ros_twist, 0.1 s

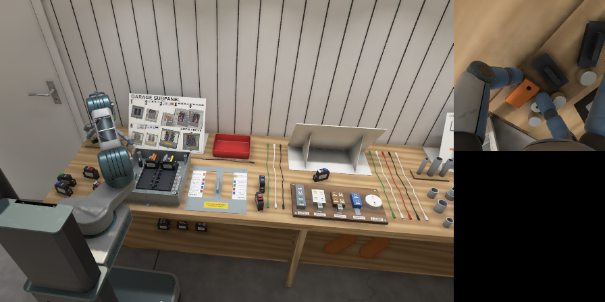R 653 217 834, 3 3 -100, 100 -3 3, 32, tips 0 -25 158, 124 0 138, 0 26 157, -124 0 138. Base. Camera -621 -589 1939, 76 9 -65, 13 -99 1

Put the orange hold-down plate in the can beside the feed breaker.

twist: {linear: {x: 0.000, y: 0.003, z: -0.005}, angular: {x: 0.00, y: 0.00, z: 0.00}}
gripper: {position: 0.032}
thumb: {thumb_x: 0.000, thumb_y: 0.000, thumb_z: 0.000}
index: {index_x: 0.000, index_y: 0.000, index_z: 0.000}
middle: {middle_x: 0.000, middle_y: 0.000, middle_z: 0.000}
ring: {ring_x: 0.000, ring_y: 0.000, ring_z: 0.000}
cmd_vel: {linear: {x: 0.000, y: 0.000}, angular: {z: 0.00}}
